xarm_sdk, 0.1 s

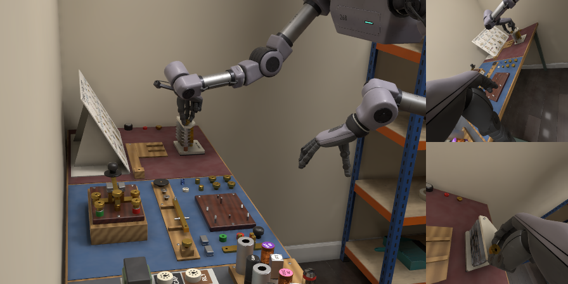R 501 -358 136, -4 -3 -100, -75 -66 5, 20, tips 15 29 124, 22 63 125, 5 64 125, -12 43 56, -28 40 51. L 368 289 189, 3 -4 -100, -64 77 -5, 96, tips 15 12 123, 26 -105 124, 5 -106 125, -16 -106 122, -40 -102 103. Base. Camera 1228 1324 721, -42 -84 -34, -90 43 5
right.set_servo_cartesian([501.1, -357.8, 136.1, 177.1, -0.1, -48.4])
right.set_gripper_position(174)
right.move_thumb(14.9, 28.8, 124.4)
right.move_index(21.9, 63.3, 125.1)
right.move_middle(5.0, 63.6, 125.3)
right.move_ring(-11.8, 43.4, 55.6)
right.move_little(-27.7, 40.0, 50.7)
left.set_servo_cartesian([368.2, 289.1, 188.6, -177.0, 0.0, -140.2])
left.set_gripper_position(850)
left.move_thumb(15.0, 12.0, 123.1)
left.move_index(25.9, -105.4, 124.4)
left.move_middle(5.0, -106.2, 125.3)
left.move_ring(-16.1, -106.3, 121.7)
left.move_little(-39.7, -102.0, 103.2)
base.move(0.0, 0.0, 0.0)

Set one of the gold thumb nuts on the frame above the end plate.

right.set_servo_cartesian([501.1, -357.9, 137.1, 177.1, -0.1, -44.9])
right.set_gripper_position(179)
right.move_thumb(15.1, 28.9, 124.3)
right.move_index(21.9, 64.0, 125.5)
right.move_middle(5.0, 63.8, 125.1)
right.move_ring(-11.6, 42.8, 55.8)
right.move_little(-27.5, 39.9, 50.9)
left.set_servo_cartesian([368.5, 288.8, 188.8, -177.0, 0.0, -140.2])
base.move(0.1, 0.0, 0.0)
